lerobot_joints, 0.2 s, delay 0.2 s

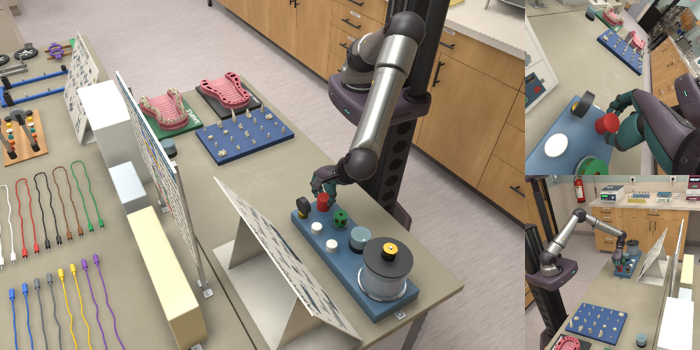R joints -74 55 -25 75 -4 80 138, 380 364 81, 0 0 -100, 11 -99 0, 32, tips 10 24 124, 25 70 125, 6 71 125, -10 40 63, -21 39 57. Torso joints 677. Base. Camera 792 1080 923, -23 -70 -67, -94 35 -5
{"j1.pos": -73.5, "j2.pos": 55.4, "j3.pos": -25.5, "j4.pos": 75.2, "j5.pos": -3.5, "j6.pos": 80.2, "j7.pos": 138.4, "grip.pos": 33, "thumb_x.pos": 10.2, "thumb_y.pos": 23.5, "thumb_z.pos": 123.9, "index_x.pos": 24.8, "index_y.pos": 69.7, "index_z.pos": 125.1, "middle_x.pos": 6.2, "middle_y.pos": 70.7, "middle_z.pos": 125.2, "ring_x.pos": -9.6, "ring_y.pos": 40.3, "ring_z.pos": 62.7, "little_x.pos": -20.8, "little_y.pos": 39.2, "little_z.pos": 57.0, "t1.pos": 677.1, "forward.pos": 0.0, "left.pos": 0.0, "turn_left.pos": 0.0}

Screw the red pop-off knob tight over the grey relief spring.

{"j1.pos": -69.3, "j2.pos": 59.0, "j3.pos": -26.2, "j4.pos": 68.2, "j5.pos": 6.6, "j6.pos": 90.1, "j7.pos": 151.3, "grip.pos": 16, "thumb_x.pos": 21.5, "thumb_y.pos": 48.1, "thumb_z.pos": 116.6, "index_x.pos": 22.2, "index_y.pos": 59.2, "index_z.pos": 122.6, "middle_x.pos": 6.1, "middle_y.pos": 58.7, "middle_z.pos": 121.2, "ring_x.pos": -9.6, "ring_y.pos": 40.3, "ring_z.pos": 58.6, "little_x.pos": -20.7, "little_y.pos": 39.9, "little_z.pos": 53.2, "t1.pos": 677.2, "forward.pos": -0.1, "left.pos": 0.0, "turn_left.pos": 0.0}
